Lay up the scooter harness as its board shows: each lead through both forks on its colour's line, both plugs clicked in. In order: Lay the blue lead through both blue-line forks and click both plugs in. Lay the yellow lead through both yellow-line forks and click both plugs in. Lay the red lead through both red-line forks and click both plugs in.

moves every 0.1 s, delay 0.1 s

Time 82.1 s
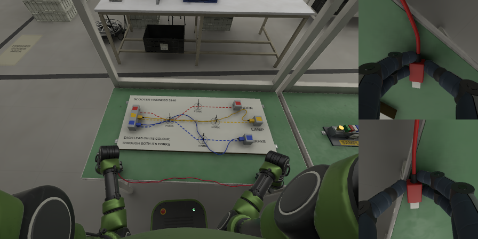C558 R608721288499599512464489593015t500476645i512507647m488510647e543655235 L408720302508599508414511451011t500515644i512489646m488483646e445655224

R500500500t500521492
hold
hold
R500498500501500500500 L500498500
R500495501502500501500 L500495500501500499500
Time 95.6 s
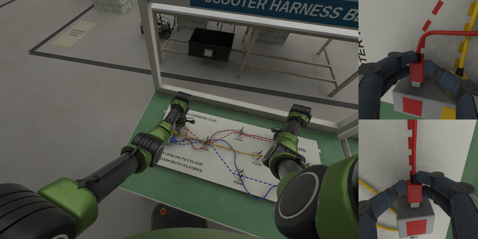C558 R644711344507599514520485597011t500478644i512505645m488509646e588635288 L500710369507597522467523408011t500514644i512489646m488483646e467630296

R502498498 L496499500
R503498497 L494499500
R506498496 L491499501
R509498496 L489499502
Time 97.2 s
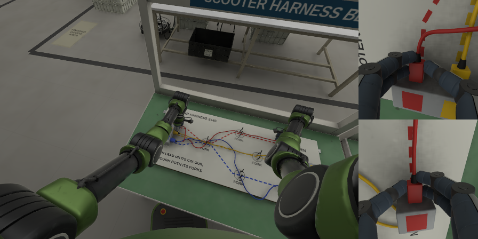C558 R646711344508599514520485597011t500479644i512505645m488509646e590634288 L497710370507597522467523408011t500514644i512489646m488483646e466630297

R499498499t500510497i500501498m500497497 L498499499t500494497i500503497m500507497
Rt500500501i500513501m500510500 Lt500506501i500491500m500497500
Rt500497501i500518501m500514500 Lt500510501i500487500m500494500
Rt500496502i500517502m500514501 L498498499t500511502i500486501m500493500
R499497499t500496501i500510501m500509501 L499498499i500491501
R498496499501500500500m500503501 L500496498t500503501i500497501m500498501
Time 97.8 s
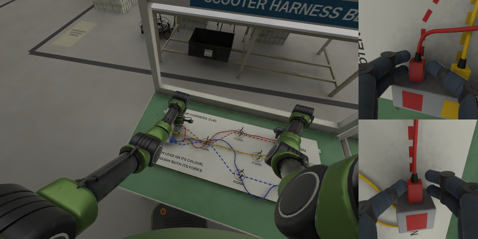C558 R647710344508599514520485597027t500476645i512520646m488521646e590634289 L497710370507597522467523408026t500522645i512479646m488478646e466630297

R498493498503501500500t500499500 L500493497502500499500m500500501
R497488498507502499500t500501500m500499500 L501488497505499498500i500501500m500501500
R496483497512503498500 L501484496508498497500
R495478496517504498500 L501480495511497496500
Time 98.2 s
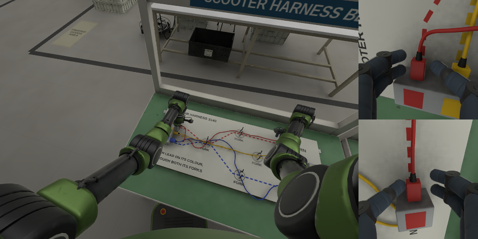C558 R646709343508598517520482596033t500474646i512524646m488524647e589635286 L497709370508597523467525409032t500525646i512476647m488476647e465632294

R496475495520504498500 L501477493513496495500
R500473489520502498500 L498475490515494495500
R505472483518498499500 L495474486516492496500
R511472474515492499500 L490473480516488496500
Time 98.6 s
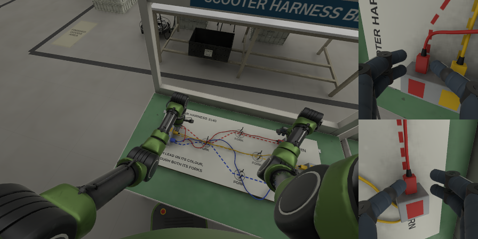C558 R646702343511593535523463590032t500475646i512524646m488524647e583643277 L498702369511593536473538412031t500525646i512476647m488477647e461640285

R515472467513488498500i500499500 L486472475516485496500
R517473464509486496500 L484474473515484496500
R517474465504486494500 L483476474513485495500
R515478470497488492500 L485479478509487494500
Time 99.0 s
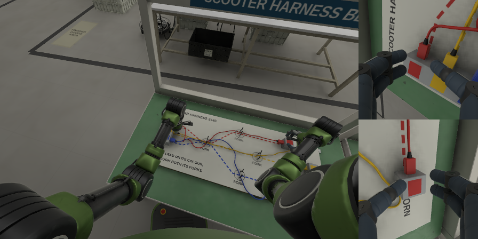C558 R649694336509587549516451586031t500475646i512524646m488524647e581647268 L495694364509586551485552416031t500525646i512476647m488477647e456649270

R512481475492490489500 L487482482506489493500
R509485481488492487500 L489486486504491492500
R507487485487494487500 L491488488502492492500
R505490489489496489500 L493491491
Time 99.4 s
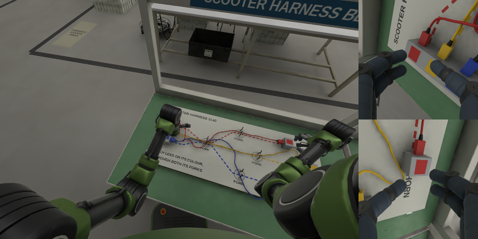C558 R655687327511588546498454589031t500475646i512523646m488524647e580648266 L490687357506579561502561421031t500525646i512476647m488477647e451652261

R503493492493498493500 L495494493501497496500
R501496495496499496500 L497497496501498498500
hold
hold
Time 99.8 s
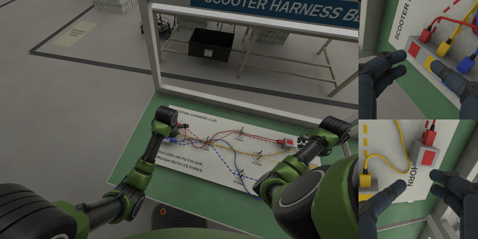C558 R657685323518591538491463592031t500475646i512523646m488524647e579648266 L489685355507578562509562422031t500525646i512476647m488477647e449653258

hold
hold
hold
hold
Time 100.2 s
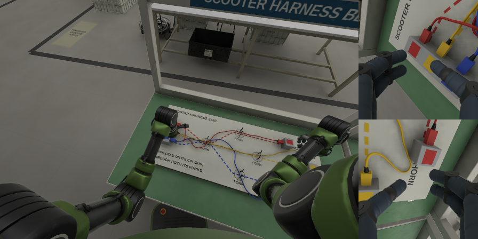C558 R657685323519591537490464593031t500475646i512523646m488524647e579648266 L489685355507578563510562422031t500525646i512476647m488477647e449653257

hold
hold
hold
hold
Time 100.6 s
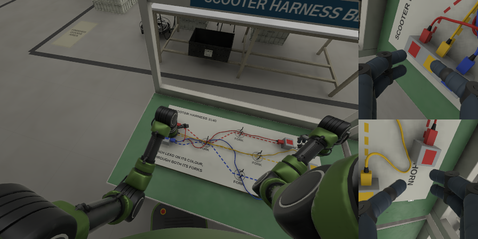C558 R657685323519591537490464593031t500475646i512523646m488524647e579648266 L489685355507578563510562422031t500525646i512476647m488477647e449653257

done
